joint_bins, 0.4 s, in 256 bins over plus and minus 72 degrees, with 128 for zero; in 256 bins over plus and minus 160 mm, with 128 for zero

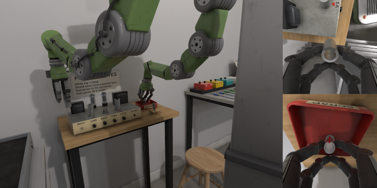R joints 20 12 27 57 154 91 60, 611 -388 50, 32 -10 -94, 30 95 0, 16, tips 18 -16 146, 18 16 146, -18 6 146, -18 -5 146. L joints -2 30 24 60 116 152 106, 616 177 187, 0 0 -100, -97 22 0, 24, tips 19 20 146, 18 -20 146, -18 -6 146, -18 5 145. Torso joints 826. Base. Camera -137 481 366, 65 -73 -23, -75 -65 -5

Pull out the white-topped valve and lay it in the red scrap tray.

128 123 127 131 130 124 129 0 128 126 128 128 129 129 128 130 130 128 126 130 128 128 128 128 128 128 128 19 128 128 128 128 128 128 128 128 128 128 128 128 128 128 128 128
